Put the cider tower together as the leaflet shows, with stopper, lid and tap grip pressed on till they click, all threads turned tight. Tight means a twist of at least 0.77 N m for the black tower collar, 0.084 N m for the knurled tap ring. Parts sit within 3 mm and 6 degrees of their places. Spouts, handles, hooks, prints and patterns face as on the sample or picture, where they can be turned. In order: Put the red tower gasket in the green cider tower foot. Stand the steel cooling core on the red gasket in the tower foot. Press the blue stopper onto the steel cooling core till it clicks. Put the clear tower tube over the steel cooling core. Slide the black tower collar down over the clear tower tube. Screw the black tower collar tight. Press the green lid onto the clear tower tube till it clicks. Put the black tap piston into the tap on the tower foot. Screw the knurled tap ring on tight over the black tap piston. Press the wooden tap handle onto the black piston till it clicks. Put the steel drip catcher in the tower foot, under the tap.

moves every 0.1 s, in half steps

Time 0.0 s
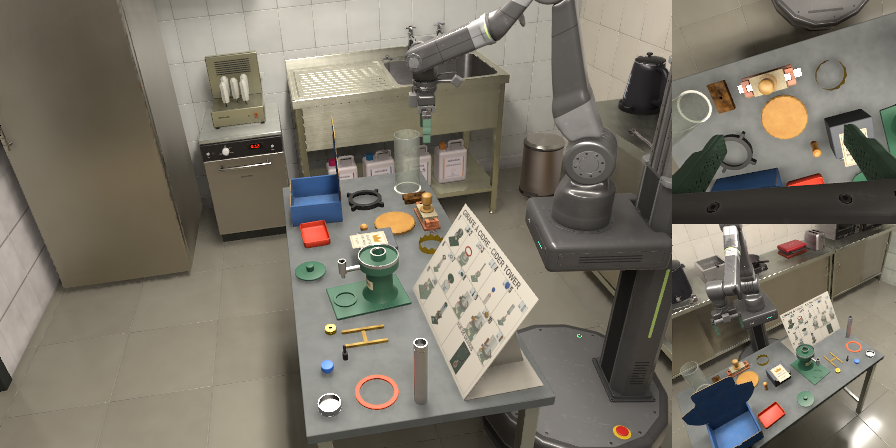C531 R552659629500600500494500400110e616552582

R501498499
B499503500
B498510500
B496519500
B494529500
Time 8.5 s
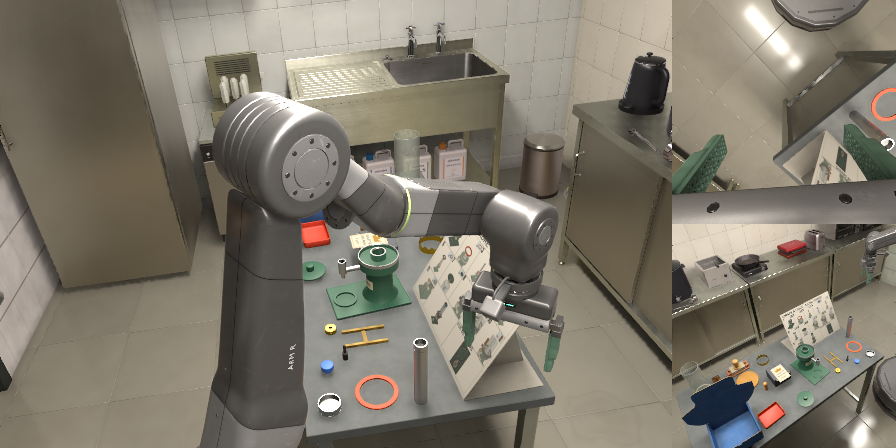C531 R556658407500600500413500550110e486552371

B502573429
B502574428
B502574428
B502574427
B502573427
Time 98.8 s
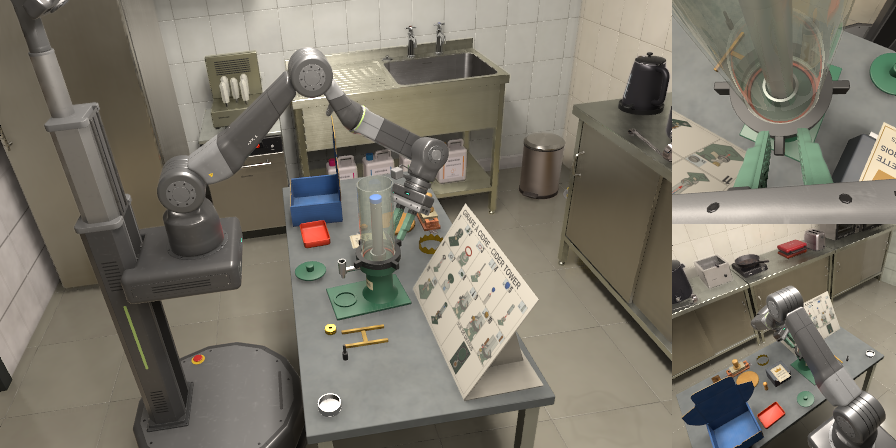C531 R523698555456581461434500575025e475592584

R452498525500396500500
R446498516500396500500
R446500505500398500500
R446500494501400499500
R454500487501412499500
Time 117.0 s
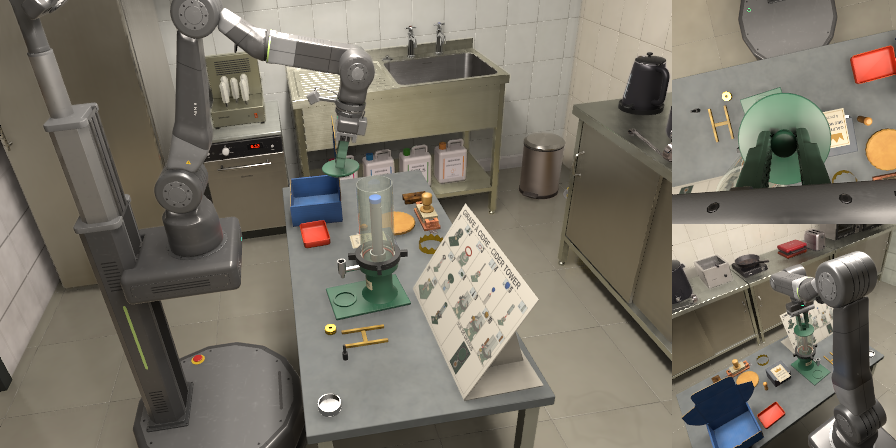C531 R494642555476597499496500600022e421551569

R580466453500480503500
R577500456500488503500
R568522459500492503500
R546532472500496500500
R520530486
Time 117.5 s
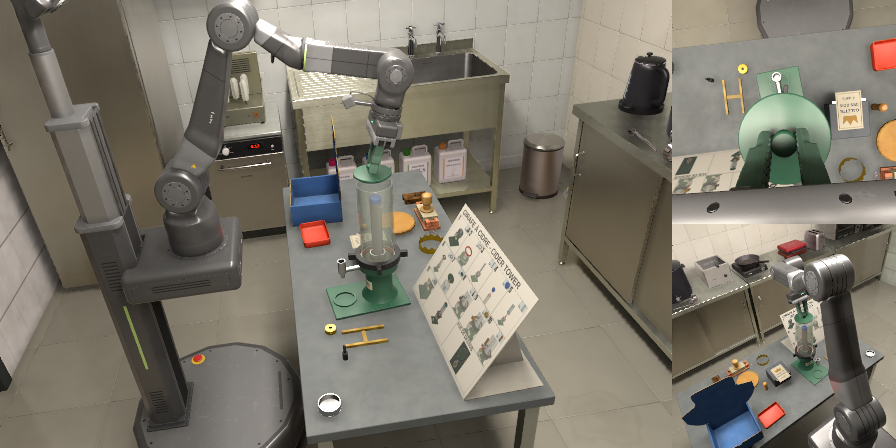C531 R511645545474596497488500599022e439559566

R504516496
hold
R499500501
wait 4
R496498501
hold
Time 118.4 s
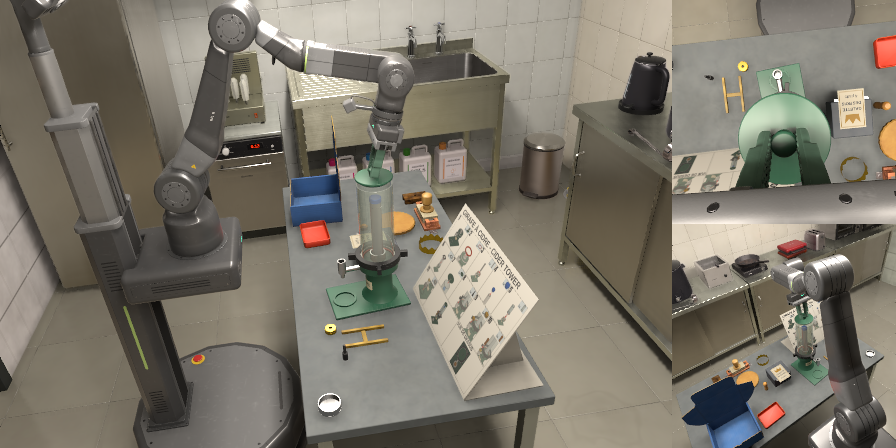C531 R511646545474597497488500599022e440560566

hold
hold
R497502500
R497506500
R497510500
R497510500
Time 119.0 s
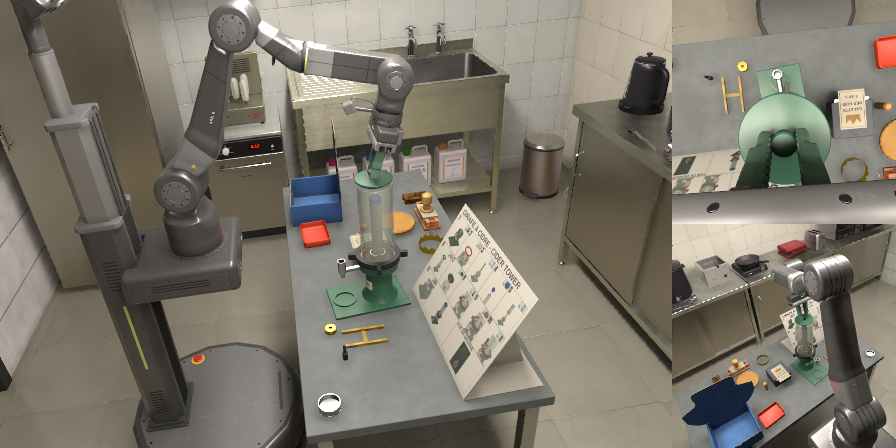C531 R511647545474597497488500599022e441560566

R499510499
R499510499
R497510500499500501500
R496510501
R496512501
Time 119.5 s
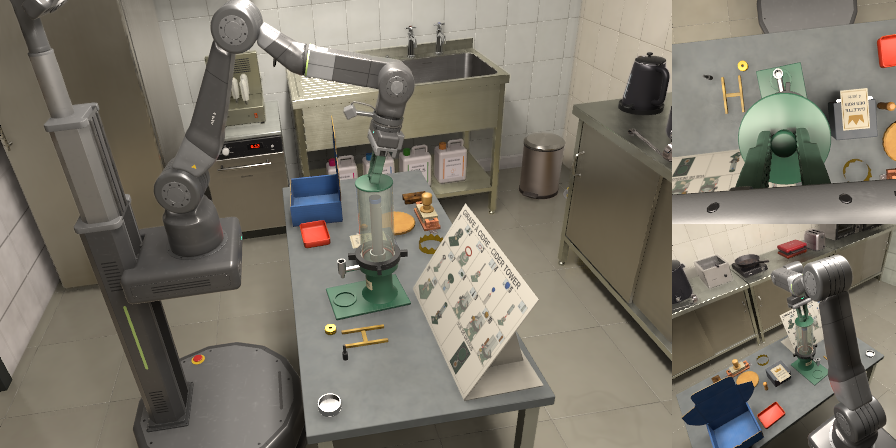C531 R511650545474597496488501599022e442560566

R494516500
R493520501
R492524500
R492530500
R492534500
R492540500
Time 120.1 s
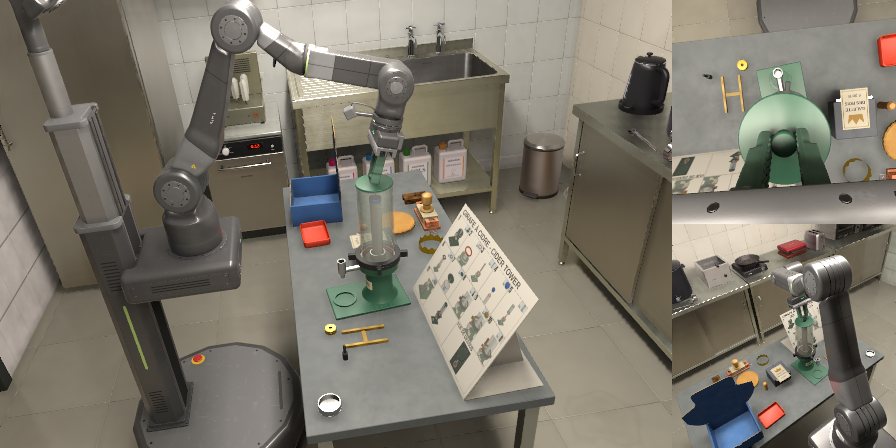C531 R511650545475597496488501599022e442560566

R489544500
R500500500500500500500
R497500500
R497500500
hold
hold
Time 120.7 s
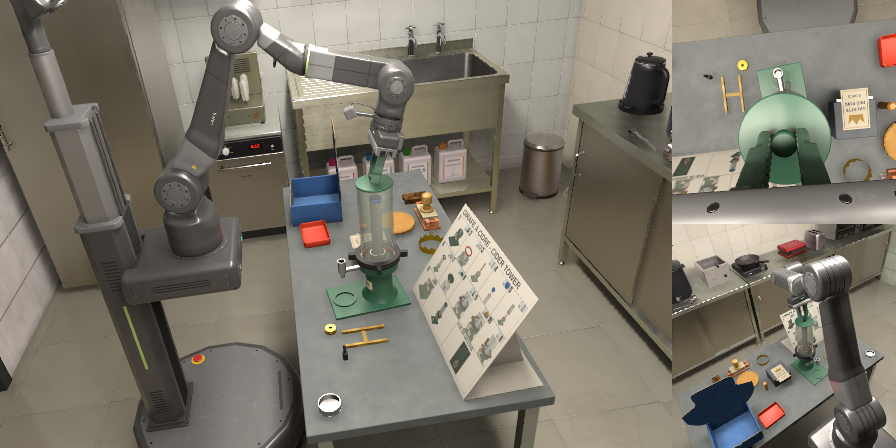C531 R511650545474597496488501599022e442560566

hold
R496500501501500501519
hold
hold
hold
hold
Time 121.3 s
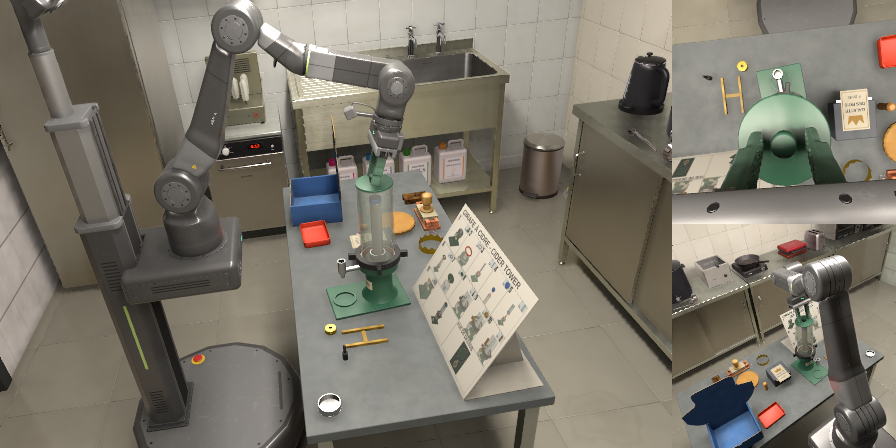C531 R511650545474596496488500599041e442560566

R497498500
hold
hold
R501480501
R506462500
R504456490
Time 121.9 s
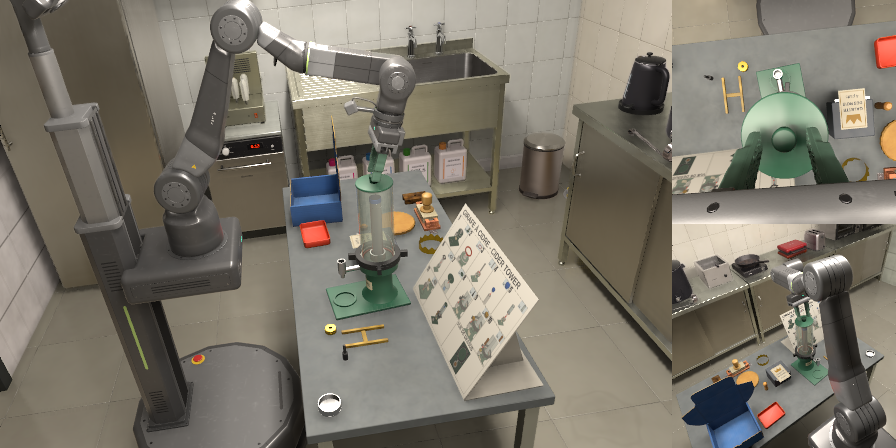C531 R512646545474596497488500599041e441560566

R499458476501498499484
R484468452501496496500
R471484430500496492500
R460516419502492484500
R453548417505488479500
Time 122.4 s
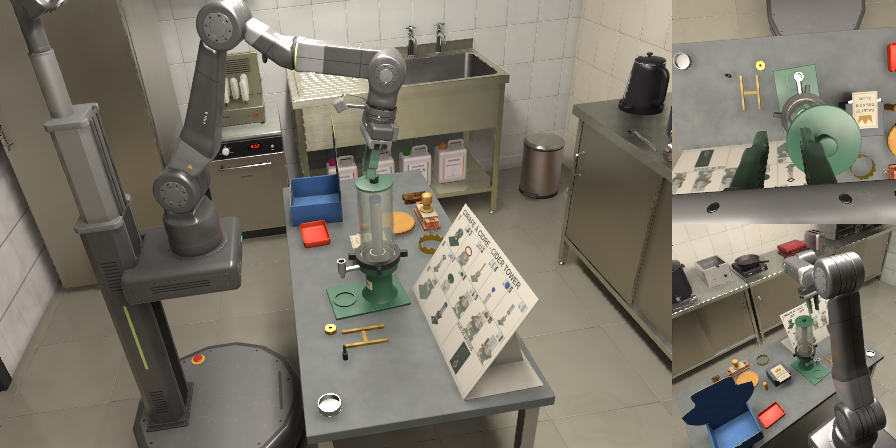C531 R507642531480598497484499599025e435557561

R452574422506486472500
R459592429506484466500
R466602436506486463500
R470606440508492465500
R472608443509496466500
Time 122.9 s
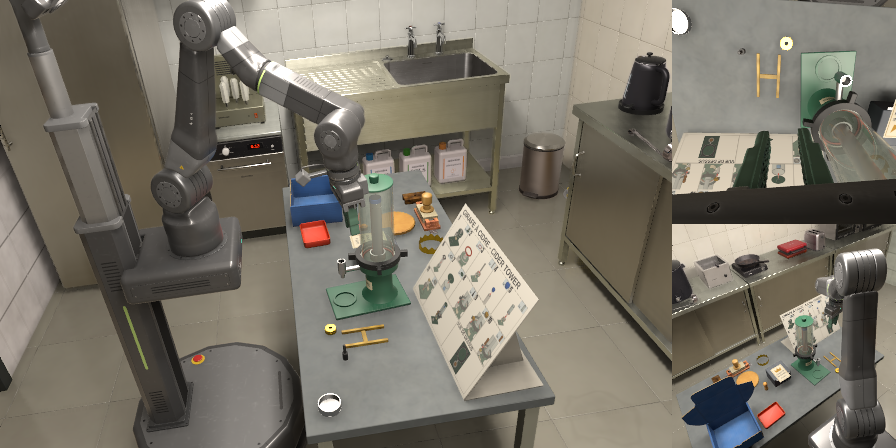C531 R498664513507600503472499596025e428555552

R477612445508498468500
R481612446507500470500
R481612449506500475500
R481614449505500479500
R479612450503500483500
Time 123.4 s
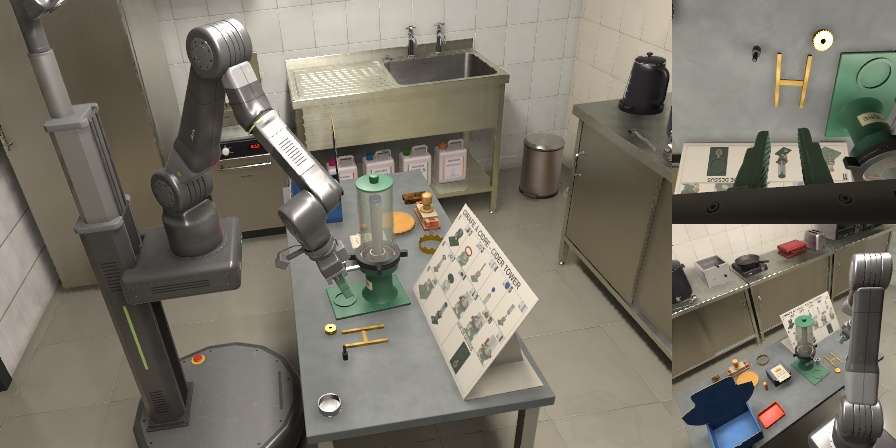C531 R492698496535593511471499596025e439566531

R481602457503500489500
R483588466
R489564480500500497500
R494542491
R497520497
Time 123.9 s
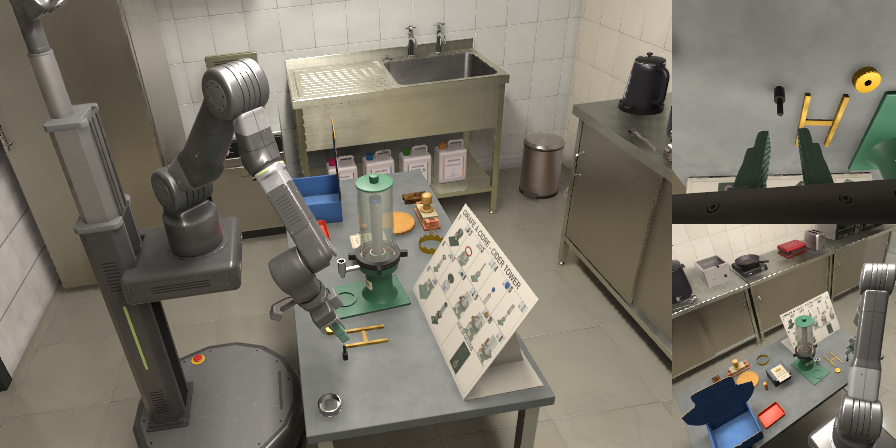C531 R488719488540591513471499596025e446580514

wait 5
R500498503
hold
hold
hold
R500508500499500499500
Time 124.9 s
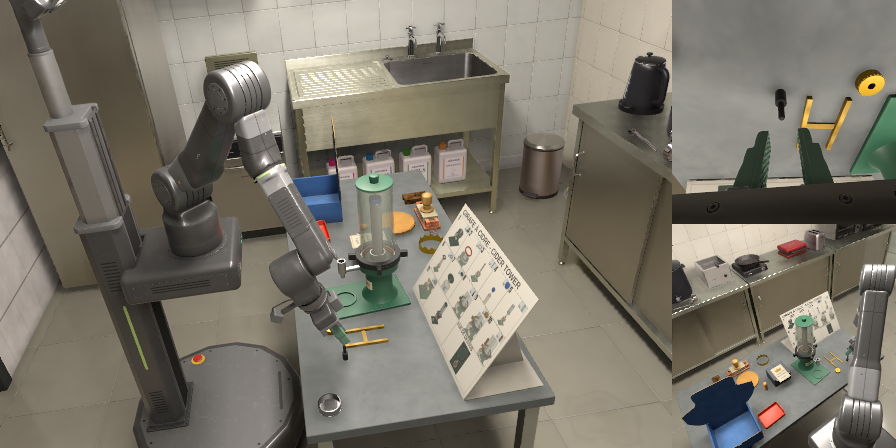C531 R489720488540591513471499596025e447581514

R501520501
R501532501499500499500
R500538500
R497534500
R499522501
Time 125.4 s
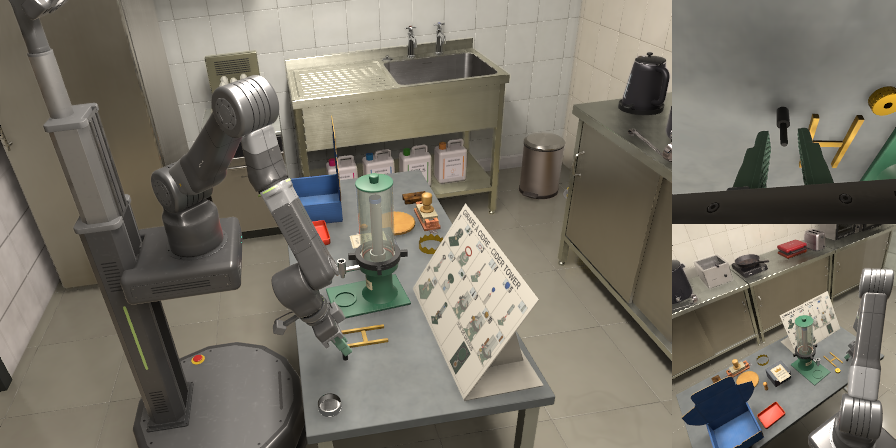C531 R489729488541591512471500596025e450587510

R499510501
hold
hold
R499498501500500500475
hold
hold
